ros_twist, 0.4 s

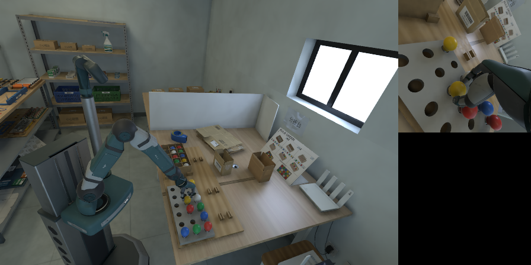R 421 318 836, 6 -18 -98, 58 81 -11, 26, tips 15 18 125, 15 75 126, 6 44 74. Base. Camera 692 -426 1761, -27 82 -51, 93 37 10

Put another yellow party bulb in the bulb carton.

twist: {linear: {x: 0.001, y: 0.001, z: -0.016}, angular: {x: 0.00, y: 0.00, z: 0.00}}
gripper: {position: 0.010}
thumb: {thumb_x: 0.002, thumb_y: 0.012, thumb_z: -0.002}
index: {index_x: 0.002, index_y: -0.013, index_z: -0.002}
middle: {middle_x: 0.000, middle_y: 0.000, middle_z: -0.005}
cmd_vel: {linear: {x: 0.000, y: 0.000}, angular: {z: 0.000}}
